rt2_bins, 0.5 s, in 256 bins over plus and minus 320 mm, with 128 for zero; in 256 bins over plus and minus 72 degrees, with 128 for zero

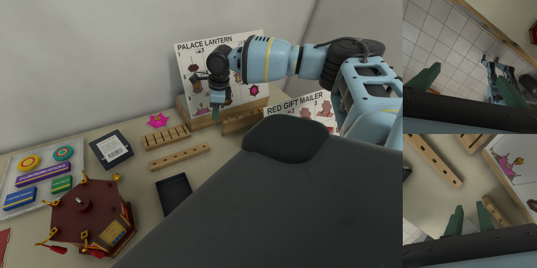R 465 -470 945, 1 2 -100, 66 -75 0, 27. L 279 403 1147, 0 0 -100, 0 -100 0, 110. Base. Head -45 46. Camera 124 -57 1395, 49 -49 -72, -71 -71 0

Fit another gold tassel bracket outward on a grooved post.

0 114 75 121 128 127 66 194 128 128 128 128 128 128 0 128 128 128 128 128
